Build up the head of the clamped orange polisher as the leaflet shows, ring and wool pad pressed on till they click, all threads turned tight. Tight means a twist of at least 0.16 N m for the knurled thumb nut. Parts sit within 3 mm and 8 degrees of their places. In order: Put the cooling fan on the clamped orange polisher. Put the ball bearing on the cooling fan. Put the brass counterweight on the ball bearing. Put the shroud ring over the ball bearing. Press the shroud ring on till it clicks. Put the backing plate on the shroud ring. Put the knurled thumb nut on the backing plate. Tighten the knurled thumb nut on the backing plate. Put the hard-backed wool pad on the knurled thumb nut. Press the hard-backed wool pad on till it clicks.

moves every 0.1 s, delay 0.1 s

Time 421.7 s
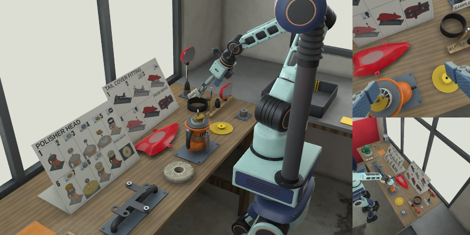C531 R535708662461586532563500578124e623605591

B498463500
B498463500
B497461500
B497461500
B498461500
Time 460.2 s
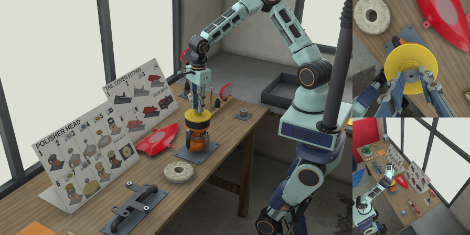C531 R523716635500600499450500587029e596610669

R502499500500553500500
R502499500500555501500
R502499500501555500500
R502499500501555500500
R502499500500554500500
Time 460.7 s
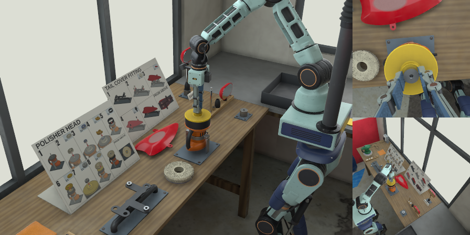C531 R522716635499600500556501583029e596601656

R501499500500554500500e499496491
R501499500500554500500e499500499
R501499500500554500500e500500500
R501499500500554500500e500500499
R501499500500554500500e500500501
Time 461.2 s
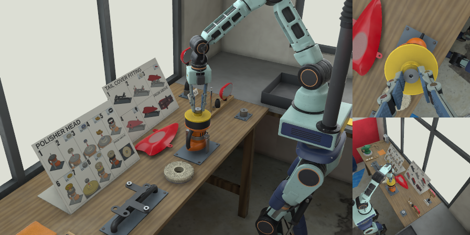C531 R522716635499600500600501496029e596600653

R502499500500555500500
R502499501500553501500
R502499500500538500500
R501499500500516500500
hold
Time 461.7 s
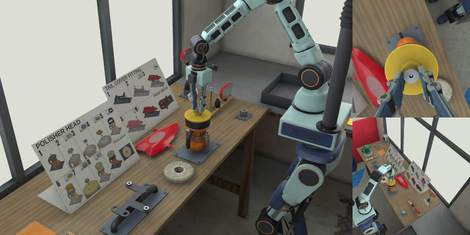C531 R522716635499600500571500429029e596598650

hold
R500500500500500500500
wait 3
R500500500500500500510
R500500500500500500508
hold
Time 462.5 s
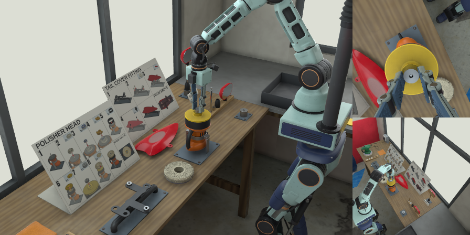C531 R523716635499600500570500428032e596598649

hold
R500500500500496500500
R501500500500477499500
R501500501500456499500
R500500501500447500500
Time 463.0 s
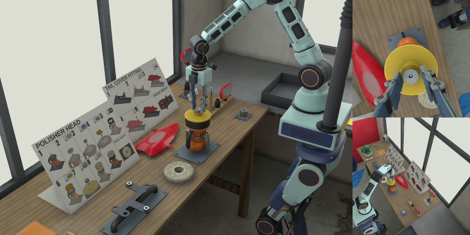C531 R523716635500600500584500446037e595599650

R500500500500445500500
R501500499500446499500
R500500499500445499500
R500500500500445500500e500513522
R500500500500445500500
